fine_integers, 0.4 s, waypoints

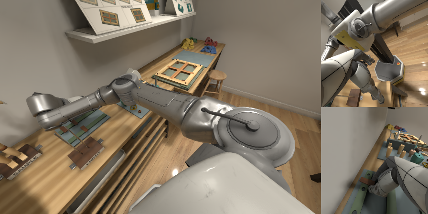R 766 51 25, 42 12 -90, 26 -97 0, 7, tips 15 31 135, 17 62 135, 6 47 79, -11 44 71. L 306 362 218, 0 0 -100, 71 71 0, 104, tips 9 10 133, 25 -112 135, 6 -113 135, -11 -113 131. Base. Head -38 46. Camera 117 -47 501, 54 -43 -72, -62 -78 0
76616,5102,2489,-29773,-3947,-6839,736,1527,3084,13459,1714,6198,13537,631,4682,7947,-1079,4360,7063,30573,36232,21782,12053,28992,23,10370,876,999,13307,2487,-11244,13485,649,-11259,13531,-1133,-11320,13130,0,0,0,-6686,8001

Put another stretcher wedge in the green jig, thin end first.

76687,4979,2645,-29785,-4153,-6788,0,1742,5061,12839,2030,4703,12952,710,4678,7340,-1078,4363,6531,30618,36232,21784,11977,29020,14,10370,876,999,13307,2487,-11244,13485,649,-11259,13531,-1133,-11320,13130,-16,-49,-4,-6681,8001
